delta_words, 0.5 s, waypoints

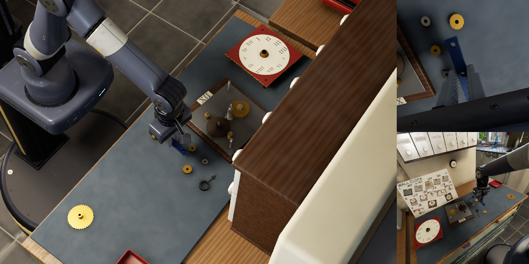R -53 1386 769, 1 100 0, -70 1 -71, 15. Base. Camera 1478, 1 87 50, 100 -1 0

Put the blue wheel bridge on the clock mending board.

R left 48 down 58 near 27 tipaway 0 close 6 B500500500
